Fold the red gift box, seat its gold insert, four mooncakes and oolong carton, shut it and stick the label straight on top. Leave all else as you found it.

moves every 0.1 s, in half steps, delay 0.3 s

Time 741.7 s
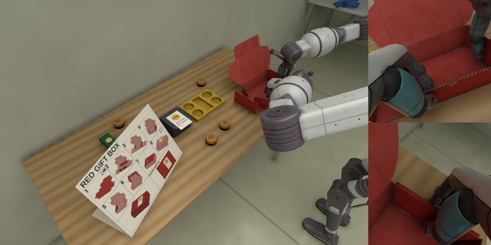C546 R638721543478597487567525570008t520543652i529572653m507571652e740649558 L619714499519596519567502426000t523448651i530432653m506430653e571635371

R504486509469500529500e581494508
R502486509475500524500
Rt506537485m500490497
hold
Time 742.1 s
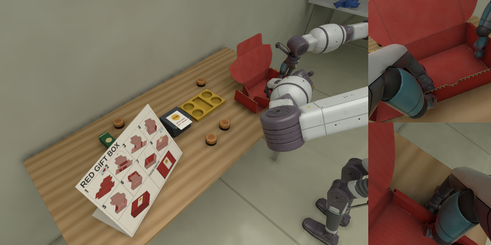C546 R639720543463589472561546564013t520539652i529572653m507573651e753650560 L619714499518596519567502426000t522449651i530432653m506430653e571636371

hold
Rt506535486i500477491m500487494
R502496507484498512500t505532488i500480492m500488495
R499498504493498502500t505526491i500484494m500490496
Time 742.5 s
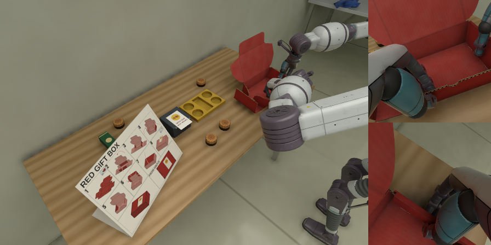C546 R638719543459586469560551562016t520540652i529575653m506577653e756649560 L619714499518596519567502426000t522449651i530432653m506430653e571636371

R498502501502498492500t504523493i501486496m501491497
R496506499510498486500t503518495i501488496
R494510498515498483500t502512497i500489497m500494498
R493514496518500482500t501510497e448498494
